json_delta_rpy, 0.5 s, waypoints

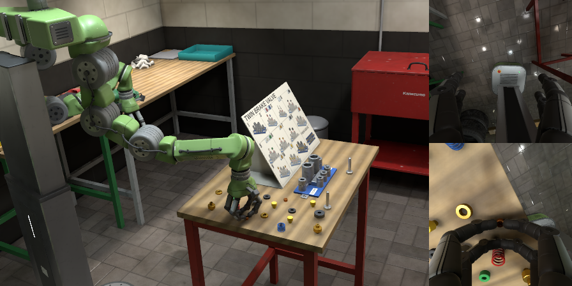R 303 -574 7, 0 0 -100, -97 23 0, 8, tips 19 -12 131, 18 12 131, -18 6 130, -18 -6 130. L 371 116 127, 0 0 -100, 0 -100 0, 126, tips 18 74 147, 18 -74 147, -18 -74 147, -18 74 147. Base. Camera -654 -1503 882, 62 67 -41, 71 -70 -9

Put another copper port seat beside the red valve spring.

{"right": {"position": {"x": 0.5, "y": -0.3, "z": -2.3}, "rotation": {"roll": 0.0, "pitch": -0.4, "yaw": 0.0}, "grip": 0.08, "thumb": {"thumb_x": 0.0, "thumb_y": -2.0, "thumb_z": 0.0}, "index": {"index_x": 0.0, "index_y": 1.0, "index_z": 0.0}, "middle": {"middle_x": 0.0, "middle_y": 1.0, "middle_z": 0.0}, "ring": {"ring_x": 0.0, "ring_y": -1.0, "ring_z": 0.0}}, "left": {"position": {"x": -0.1, "y": 0.1, "z": 0.1}, "rotation": {"roll": 0.0, "pitch": -0.1, "yaw": 0.0}}, "base": {"forward": 0.0, "left": 0.1, "turn_left": 0.0}}
